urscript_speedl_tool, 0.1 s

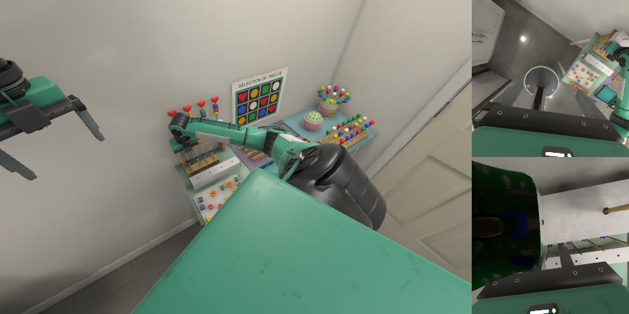R -234 632 572, -12 98 17, 84 1 54, 30. L -322 248 229, 0 100 0, 59 0 80, 110. Camera 775, 0 75 66, 100 0 0

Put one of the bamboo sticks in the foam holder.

speedl(in_tool([-0.005, -0.006, 0.021, 0.00, 0.00, 0.00]), a=5) # right
rq_move(185) # right
speedl(in_tool([0.000, 0.000, 0.000, 0.00, 0.00, 0.00]), a=5) # left
rq_move(0) # left
